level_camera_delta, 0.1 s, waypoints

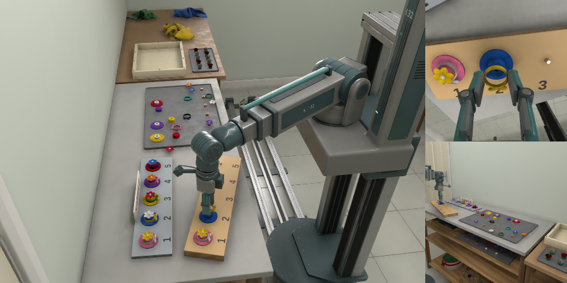R -18 863 832, 0 100 0, 25 0 97, 35. Base. Camera 944, 0 59 80, 100 0 0

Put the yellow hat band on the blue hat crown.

R500523500500499501467
